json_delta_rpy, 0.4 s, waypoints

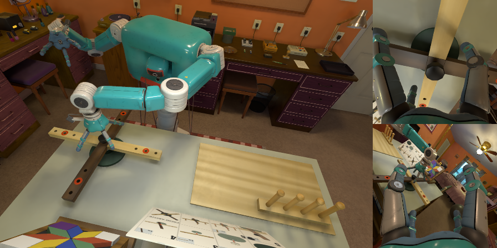R 373 -311 1114, 57 82 -7, 82 -57 -8, 126, tips 0 -73 123, 72 0 123, 0 72 123, -72 0 123. L 533 36 905, -1 1 -100, -22 -98 -1, 123, tips 0 68 124, 96 0 108, 0 -68 124, -96 0 109. Base. Camera 802 525 1510, -63 -29 -72, -49 87 8

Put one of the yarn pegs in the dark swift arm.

{"right": {"position": {"x": 0.0, "y": -0.3, "z": 0.8}, "rotation": {"roll": 0.2, "pitch": 0.0, "yaw": 0.9}}, "left": {"position": {"x": -23.8, "y": 38.0, "z": 31.6}, "rotation": {"roll": 0.9, "pitch": 3.6, "yaw": -6.2}, "grip": 0.73, "thumb": {"thumb_x": 0.0, "thumb_y": -13.9, "thumb_z": -0.2}, "index": {"index_x": 0.5, "index_y": 0.0, "index_z": -0.5}, "middle": {"middle_x": 0.0, "middle_y": 19.3, "middle_z": -0.2}, "ring": {"ring_x": -0.5, "ring_y": 0.0, "ring_z": -0.4}}, "base": {"forward": 0.4, "left": 0.0, "turn_left": 0.0}}
